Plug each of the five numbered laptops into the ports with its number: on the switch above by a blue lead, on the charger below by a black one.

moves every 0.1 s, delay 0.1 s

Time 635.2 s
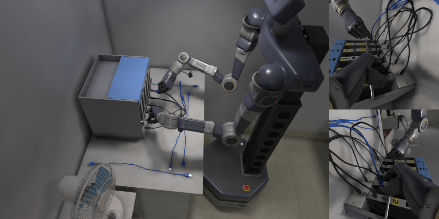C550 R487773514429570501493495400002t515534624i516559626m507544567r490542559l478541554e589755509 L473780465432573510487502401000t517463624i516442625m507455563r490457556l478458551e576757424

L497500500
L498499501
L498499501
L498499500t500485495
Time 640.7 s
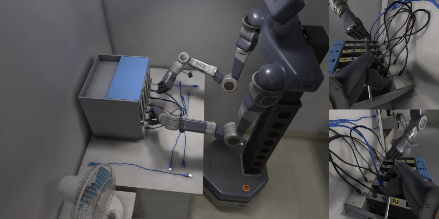C550 R487773514429570501493495400002t514534624i516559626m507544567r490542559l478541554e589755509 L475782464431572510488502401008t515470624i515437625m506456574r490460566l479461560e578758424

Lt499496500i500503500
hold
Li501504500
Lt500497500i500504500
Lt500497500
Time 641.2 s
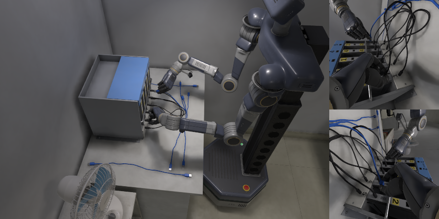C550 R487773514429570501493495400002t514534624i516559626m507544567r490542559l478541554e589755509 L475782464431572510488502401003t515466624i516440625m506456574r490460566l479461560e578758424

Li500504500
Lt500497500i500504500
Lt500497500i500499500
Lt500498499i500503499
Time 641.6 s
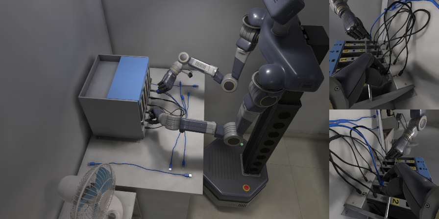C550 R487773514429570501493495400002t514534624i516559626m507544567r490542559l478541554e589755509 L475781464431572510488502401000t515464624i516443626m506456574r490460566l479461560e578758424

Lt501493498i501508497m500500498r500500498l500499498
Lt501489496i502513495m500500497r500500497l501500497
Lt501488496i502513495m500500497l501500497
L500498500t500494498i501507498m500500497r500500497l501500497
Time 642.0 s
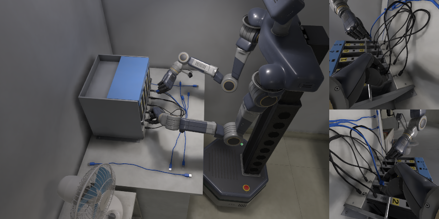C550 R487773514429570501493495400002t514534624i516559626m507544567r490542559l478541554e589755509 L475782464431572510488502401000t515462624i516445625m506456572r490460564l479461558e578758424

L498496501t501494498m500500497r500500497
L496495501m500500497l500500498
L494496501t500491497i501509497m500500497r500499497l500500498
Rt502506499 L492497500t500489496i502510496m500500497l500499498
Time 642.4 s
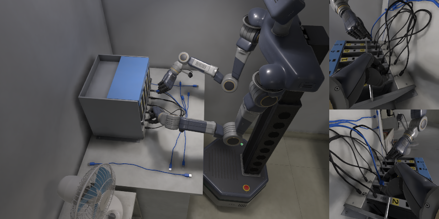C550 R487773514429570501493495400002t514534624i516559626m507544567r490542559l478541554e589755509 L475781465431572510488502401000t517463624i516445625m506456569r490460561l479461555e578758424

L491497499t499488496i502512496m500500497r500499497l500499498
L490497499t499486495i502513495m500500497l500499498
L488497499500499501500t498484494i502515494m500500497r500499498
L488497498t499483494i503516493l500499499
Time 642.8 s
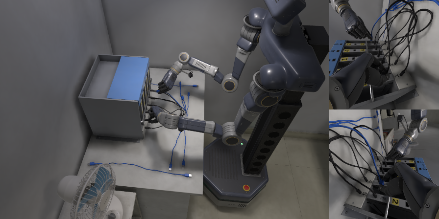C550 R488773514429570501493495400002t515534624i516559626m507544567r490542559l478541554e589755509 L474780465432573510488502401000t518462624i516446625m506456565r490459557l478460552e575757424

Lm500499498r500499499l500499499
Lr500499499l500499499
hold
Rt499506499
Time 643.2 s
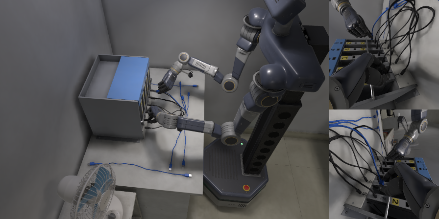C550 R487773514429570501493495400002t515534624i516559626m507544567r490542559l478541554e589755509 L473780465432573510488502401000t520463624i520446625m506455563r490458556l478458551e575757424

hold
hold
hold
Rt501507498i501492498 L498500500
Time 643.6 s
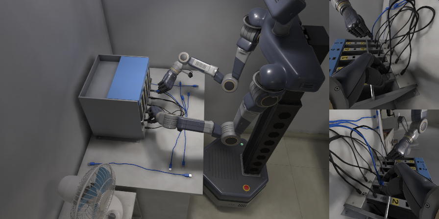C550 R487773514429570501493495400002t514534625i516559626m507544567r490542559l478541554e589755509 L473780465432573510488502401000t520463624i520446625m506455563r490458556l478458551e575757424

Ri501492497m500500499 L502500501t497484494i499514494r499499500
Rr500500499 L503500501t497490496i499510496m500501503r500500502l500501501
Rl500500499 Lt497500499i498500499m500502507r500502506l501502505
Lt497506500i498491500m500500508r500502505l500501505
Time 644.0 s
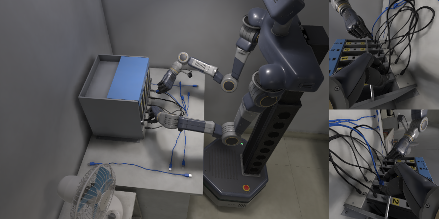C550 R487774514429570501493495400002t515534625i516559626m507544566r490542559l478541554e589755509 L473780465431572509489502401000t518463624i518446625m506455564r490458557l478459551e576758424

R502499500r500501499 Lt497507501i497490501m500501508r500501507l501501507
Lt497507501i497490501
Lt499504500i499496500r500500504l501501503
Lt500501500i500499500m500500501
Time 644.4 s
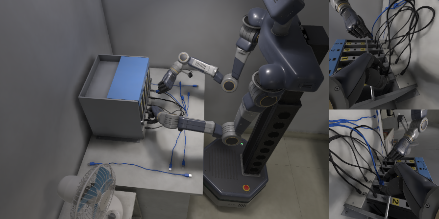C550 R487773514429570501493495400002t515534625i516559626m507544566r490542558l478541553e589755509 L473780465431572509488502401009t515471625i515436625m506457574r490459565l479461559e576758424

L502499500t500499500i500501500
L504494500
L509489499
L518485498
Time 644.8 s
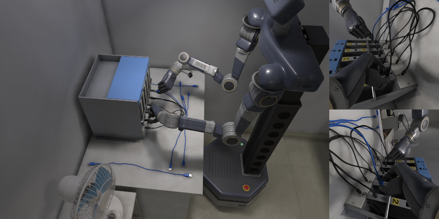C550 R487773514429570501493495400002t515534625i516559626m507544566r490542558l478541553e589755509 L474778465431572510488502401009t515471625i515436625m507457574r490459566l479461559e577758424

R502496499501500500500 L522482497
R504478494501499498500 L510472497501502501500
R504460488502499495500 L494463497502504501500
R498458486502501496500e478487484 L487462497502503501500
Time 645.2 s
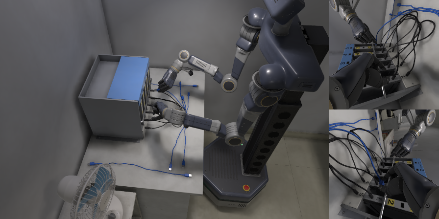C550 R488767512430572501494496400002t515534625i516559626m507544566r490542558l478541553e588754508 L480768464431571512486503401009t515470625i515436625m507457574r490459566l479461559e580759424

R491464487502504499500e480486483 L487467497502502501500
R488474491501504500500t500508497i501493498m500500499 L489474499
R490484495500503500500 L493482500
R495492498 L497491501
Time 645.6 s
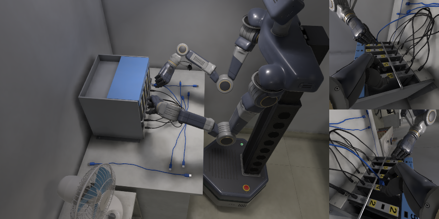C550 R484753508432573506489498401002t514534625i516559626m507544566r490542558l478541553e579749502 L474755463430570515484505401009t515470625i515436625m507457574r490459566l479461559e569755423

R499497500500500501500
hold
hold
hold
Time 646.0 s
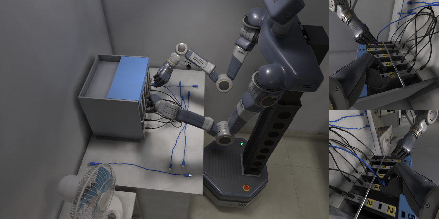C550 R483752507432573507488498401002t514534624i516559626m507544565r490542558l478541553e578748502 L473753463430570515484505401009t515470625i515436625m507457574r490459566l479461559e567754423

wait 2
R496498501497500499500
R491497502495501499500
R491497502496501499500
R495499501
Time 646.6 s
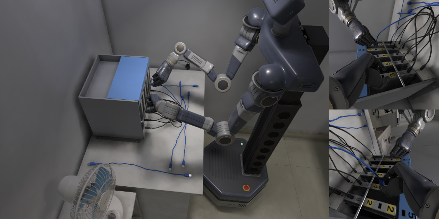C550 R481752508433574504488495401002t514534624i516559626m507544565r490542558l478541553e575746501 L473753463430570515484505401009t515470625i515436625m507457574r490459566l479461559e567754423

R497499500
R497499500
R496499501
R496499501
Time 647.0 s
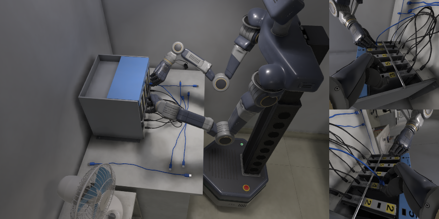C550 R478751508433574503488493401002t514534624i516559626m507544565r490542558l478541553e573745501 L473753463430570515484505401009t515470625i515436625m507457574r490459566l479461559e567754423

R497499501
Rt501509498i501491498
Rt501510497i502489497m500501499r500500499l500501499
Rt501512496i502488496m500501498
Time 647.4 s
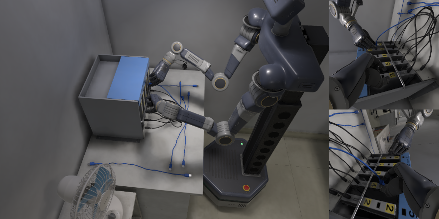C550 R477751508433574503488493401002t515535624i516559626m507544565r490542558l478541553e572744502 L473753463430570515484505401009t515470625i515436625m507457574r490459566l479461559e567754423

Rt501513496i502486495r499501498
Rt501514496i502485495
Rt501515495l501500499
hold
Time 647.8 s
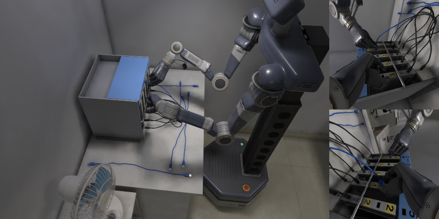C550 R477751508433574503488493401002t515535624i516558626m507545563r490543556l478542552e572744502 L473753463430570515484505401009t515470625i515436625m507457574r490459566l479461559e567754423

Rt501518494i503482493
R498500502500499500500t502521492i504479491
R497499502500498501500i504478491
R496499502500497501500t502522492
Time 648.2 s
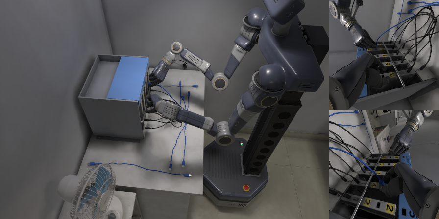C550 R477751508433574503489494401001t515535624i516558626m507545563r489543556l478542551e572744502 L473753463430570515484505401009t515470625i515436625m507457574r490459566l479461559e567754423

R495500502500497500500m500500499
R494500502500497500500
R493500502500497500500
R492500502
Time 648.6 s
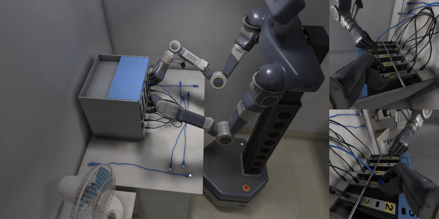C550 R476751508433575499494494400001t517535624i519558626m507545563r489543556l478542551e568743503 L474753463430570515484505401009t515470625i515436625m507457574r490459566l479461559e567754423

R491500502500499501500
R491500502
R492501502
R493501502
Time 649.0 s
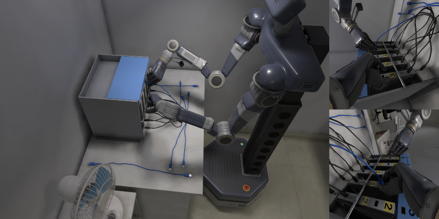C550 R474751508433575498496493400001t518536624i519558626m507545562r489543556l478542551e567742504 L474753463430570515484505401009t515470625i515436625m507457574r490459566l479461559e567754423

hold
Rt499520492i501477490
hold
hold
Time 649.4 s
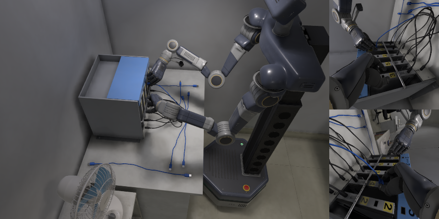C550 R474751508434575498496493400001t518536624i518559626m507545562r489543556l478542551e566742504 L474753463430570515484505401009t515470625i515436625m507457574r490459566l479461559e567754423

hold
R498500501 L502496500
R503499500t499515495i503483494 L504492500
Rt500505498i501494498 L504491500
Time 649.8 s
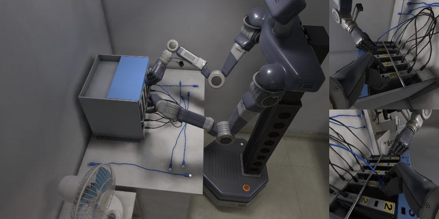C550 R475751508433575498496494400001t518536624i516558626m507545562r489543556l478542551e567742504 L474753463430570515484505401009t515470625i515436625m507457574r490459566l479461559e567754423

R502498500t501499500i500501500 L504490500
R505494500t501498500i500502500e499498496 L504490500
R509489499t501497500i500503500 L504491500
R518485497t500496500i499503500 L503491500
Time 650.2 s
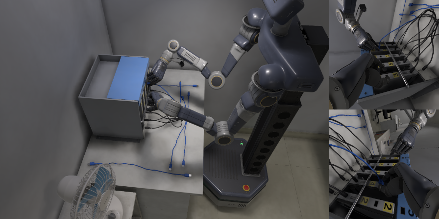C550 R475750508433574498495494400004t518534624i516561626m507545562r489543556l478542551e568742503 L475749463430570515484505401009t515470625i515436625m507457574r490459566l479461559e566754423

R526484500500501500500i499504500m500500502r500499501l500499501 L502490500
R530490515500507500500t498497500i499504499r500500503l501497503 L502491500
R530497531500514499500t498498500i500502499m499499507r500498506l501498505e519512503 L502491500
R531501538500516500500t498498500m499499504r500499503e521513504 L501491501
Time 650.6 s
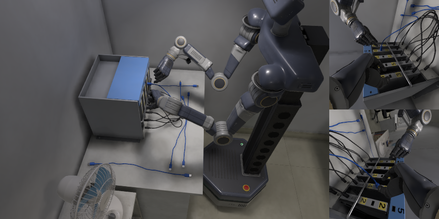C550 R485744511433574502491494401010t518530624i515565626m507545564r490542557l478540552e573745502 L476745463430570515484505401009t515470625i515436625m507457574r490459566l479461559e564753423

R532502538501515500500t498499500m499499507r501497504e523514507 L500492501
R532503537501514500500m500500505r501498504l500500502e523514510 L500493501
R532504537501514500500m500500505e525514512 L500493500
R531506538501515500500r500500502l500500502e527513513 L500493500
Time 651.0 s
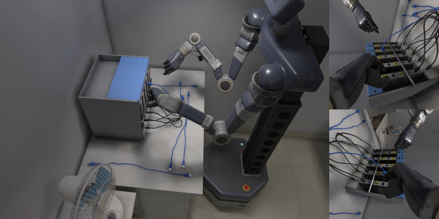C550 R499745528435574518468494406011t515528624i515566625m506543571r490540563l479539556e583751505 L475742463430570515484505401009t515470625i515436625m507457574r490459566l479461559e562752422

R530507538500516500500m500500502r499501501l500500502e529512515 L500493500
R528510537500517499500r499501501e532512517 L500493501
R525512535500517498500e535511521 L499494501
R520512530500516498500r500500501l501500501e535508522 L499495500
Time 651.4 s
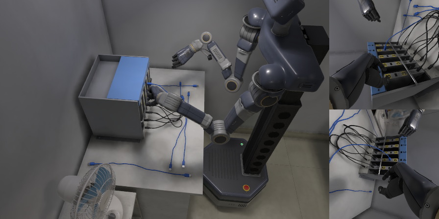C550 R513749545442574533446495416011t515528624i515566625m506543574r490540565l478539559e597757512 L475739463430570515484505401009t515470625i515436625m507457574r490459566l479461559e560751422

R515511525500514499500e523503507 L500495500
R512512522500514499500e504496480 L500495500
R511516521499516498500e494491463 L499495500
R510519518498518498500e492488462 L498496499501500499500
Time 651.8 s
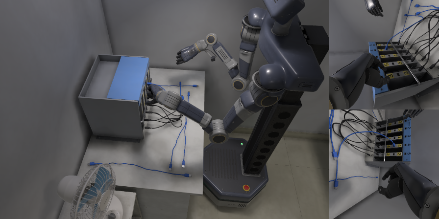C550 R520754558452575545428495431011t515528624i515566625m506543574r490540566l479539559e606759513 L474737463430570515484505401009t515470625i515436625m507457574r490459566l479461559e558750422

R509521516498518498500e493487465 L499497500
R507521513499517498500 L499496500
R505520510499517498500
R503521508498518498500
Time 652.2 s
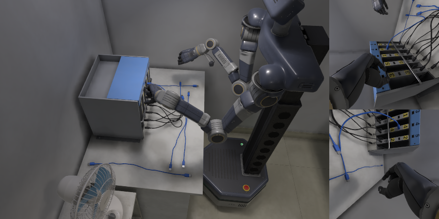C550 R524765566470578554410496456011t515528624i515566625m506543574r490540566l479539560e603751494 L473735463431571516484506402009t515470625i515436625m507457574r490459566l479461559e557749422

R501521505498518499500 L501499500
R499521503499517499500e494484478
R497520501499517499500e492485481
R496518500499516499500e487482481
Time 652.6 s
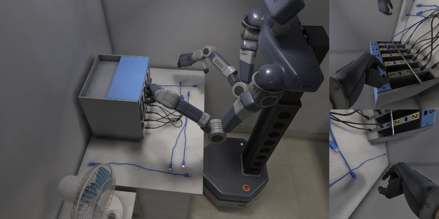C550 R525773568485580558402497478011t515528624i515566625m506543574r490540566l479539560e601746486 L473735463431571516484506402009t515470625i515436625m507457574r490459566l479461559e556749422

R495515500499514500500e482480481
R495512500499512500500e481481485
R496508499499509500500e484485489
R498504499500505500500e489490494
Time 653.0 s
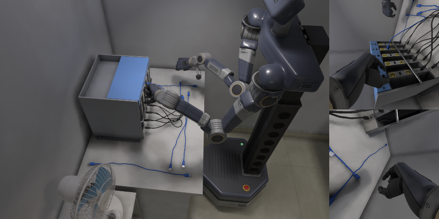C550 R523780568499581558400498500011t515528624i515566625m506543574r490540566l479539560e594738479 L473735463431571516484506402009t515470625i515436625m507457574r490459566l479461559e557749422

R500501500e495496498
hold
hold
hold
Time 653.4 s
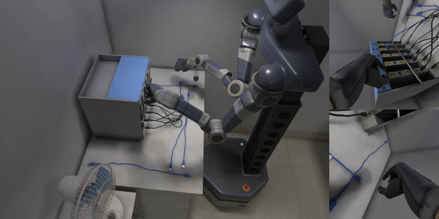C550 R522782568501581558400498505011t515528624i515566625m506543574r490540566l479539560e591735477 L473735463431571516484506402009t515470625i515436625m507457574r490459566l479461559e557749422

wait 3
Re505506504
Re515516512
Re522523519
Re524524523
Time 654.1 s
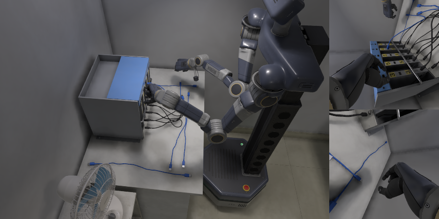C550 R522782568501581558400498505011t515528624i515566625m506543574r490540566l479539560e595739479 L473735463431571516484506402009t515470625i515436625m507457574r490459566l479461559e557749422

Re524523526
Re523522529
Re521521531
Re520518533
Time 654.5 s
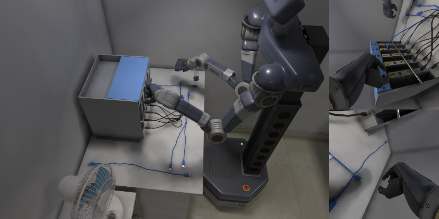C550 R522782568501581558400498505011t515528624i515566625m506543574r490540566l479539560e606749490 L473735463431571516484506402009t515470625i515436625m507457574r490459566l479461559e557749422

Re518516534
Re516513534
Re512510531
hold
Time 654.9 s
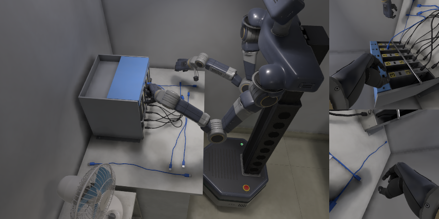C550 R522782568501581558400498505011t515528624i515566625m506543574r490540566l479539560e616757508 L473735463431571516484506402009t515470625i515436625m507457574r490459566l479461559e557749422

hold
hold
R500519495505499500500e501491475
R501538490511497500500e499480451
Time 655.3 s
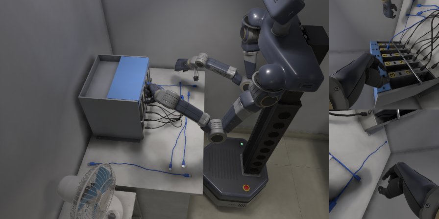C550 R522782568502582558400498505011t515528624i515566625m506543574r490540566l479539560e616757508 L473735463431571516484506402009t515470625i515436625m507457574r490459566l479461559e557749422

R502544486513496500500e491473444
R501542486512496500500e479471449
R500534490508497500500e476478467
R500525495e481488484
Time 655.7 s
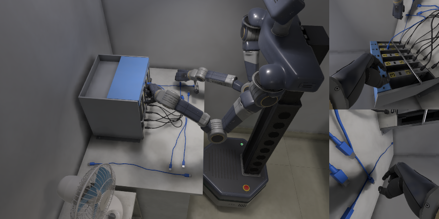C550 R522799564499571571400498500011t515528624i515566625m506543574r490540566l479539560e611746487 L473735463431571516484506402009t515470625i515436625m507457574r490459566l479461559e557749422

R501517499
R501511500
R501505500
hold
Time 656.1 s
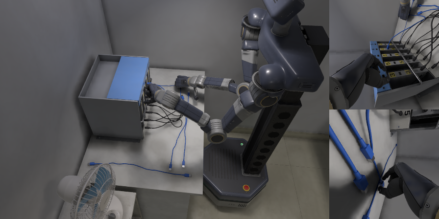C550 R522807562498568573400498499011t515528624i515566625m506543574r490540566l479539560e605743482 L473735463431571516484506402009t515470625i515436625m507457574r490459566l479461559e557749422

Ri500499500
Rt501503500i500496500
Rt501504500i500495500
Ri501494500
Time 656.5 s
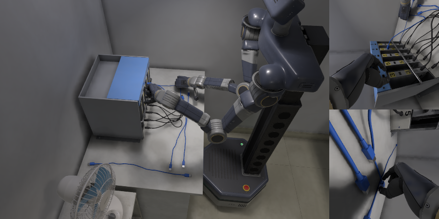C550 R522808562498568573400498499010t514529624i515565626m506543574r490540566l479539560e605743482 L473735463431571516484506402009t515470625i515436625m507457574r490459566l479461559e557749422

R502501500500500500500t501504500i501493499
Rt501504500i501493499
Ri501493499
Rt501504500i501494500
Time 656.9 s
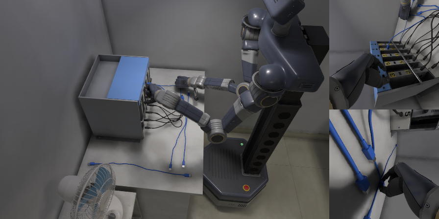C550 R522808562497568573400498498003t514533624i515560626m506543574r490540566l479539560e605742482 L473735463431571516484506402009t515470625i515436625m507457574r490459566l479461559e557749422

Rt501504500i501494500
Rt501501500i501497499
Rt501506498i501492497m500500499r500500499l500500499
Rt501511496i502487495m500500497r500500497l500500497
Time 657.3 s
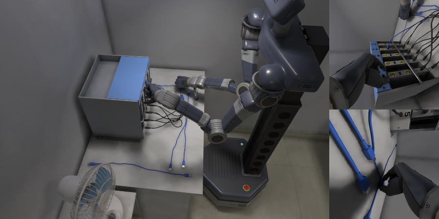C550 R522807562497568573400498498002t514535625i516559626m506543574r490540566l479539560e605742481 L473735463431571516484506402009t515470625i515436625m507457574r490459566l479461559e557749422

Rt502514495i503484494
Rm500500497r500500497l501500497
R502501501i503484494m500500497r500500497l501501497
R502500501m500500497
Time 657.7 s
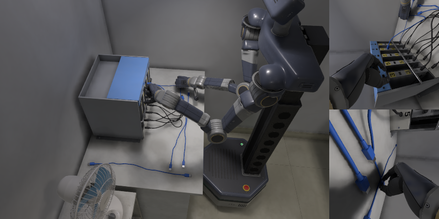C550 R521807562497568573400498498000t515537624i516558626m506544570r490540562l479539556e605743482 L473735463431571516484506402009t515470625i515436625m507457574r490459566l479461559e557749422

R502497501m500500497r500500497l500500498
R502493501m500500497r500501497l500500498
R501487501t501509497i501489496m500500497l500500498
R501484501t501505499i501492498m500500497r500501498l500501498
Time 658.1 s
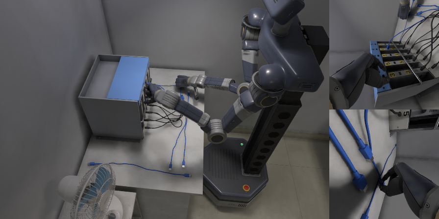C550 R522806562498568573400498499000t515536624i516558626m506544567r490540559l479540553e606743482 L473735463431571516484506402009t515470625i515436625m507457574r490459566l479461559e557749422

R501490500r500501499l500501499
Ri501493498m500501499r500501499
R500499500t501507498
hold
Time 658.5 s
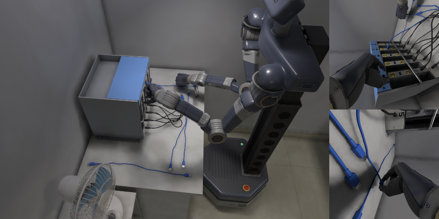C550 R522802562498568573400498499001t515534624i516557626m506544565r490541558l478541552e608744483 L473735463431571516484506402009t515470625i515436625m507457574r490459566l479461559e557749422

hold
R500499502500504499500
R499498503499509498500
R498496503498513496500e443463475
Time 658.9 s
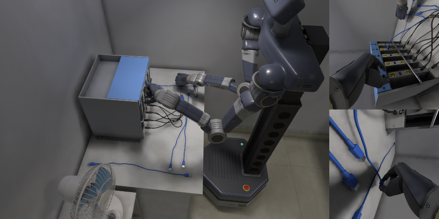C550 R522802563502569573400500503001t515535624i516557626m506545565r490542557l478541552e605742481 L473735463431571516484506402009t515470625i515436625m507457574r490459566l479461559e557749422

R498493503497515495500e442460481
R502487503495515494500e456466489
R509483501493515493500e470471493
R517479495491514492500e478469492
